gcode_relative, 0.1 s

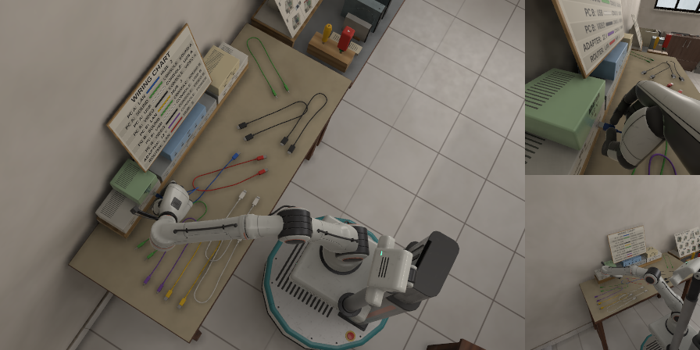R 731 210 69, 48 -1 -88, -2 -100 1, 1, tips 25 50 154, 26 79 157, 9 64 88, -14 61 79, -31 59 72. Base. Camera 208 563 1973, 13 -31 -94, -85 -52 6

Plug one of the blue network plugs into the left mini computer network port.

G91 G1 X0.9 Y0.0 Z-0.3 A0.0 B0.0 C0.0 S0.0
M100 (index) 0.1 -1.0 0.1
